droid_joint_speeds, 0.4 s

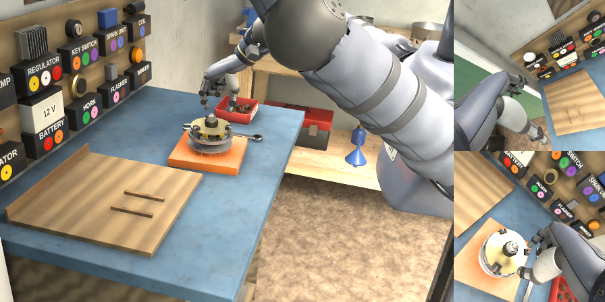R joints 102 55 -92 123 65 -81 72, 508 -195 127, 0 -1 -100, 100 -3 0, 26, tips 15 19 125, 15 76 125, 6 44 74, -10 40 66, -22 39 59. L joints 125 20 -75 65 -100 104 -133, 580 121 443, 0 0 -100, -100 -9 0, 96, tips 15 12 123, 21 -106 124, 4 -106 125, -13 -107 122, -28 -104 102. Torso joints 602. Base. Camera 331 877 570, 12 -88 -46, -98 -17 6

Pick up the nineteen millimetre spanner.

[-0.15, 0.61, 0.08, 0.07, 0.56, 0.73, -1.65, 0.68, 0.000, 0.000, 0.000, 0.000, 0.000, 0.000, 0.000, 0.000, 0.000, 0.000, 0.000, 0.000, 0.000, 0.000, 0.000, 0.00, 0.01, 0.00, 0.00, 0.00, 0.00, 0.00, 0.00, 0.000, 0.000, 0.000, 0.000, 0.000, 0.000, 0.000, 0.000, 0.000, 0.000, 0.000, 0.000, 0.000, 0.000, 0.000, 0.000, 0.000, 0.000, 0.000]
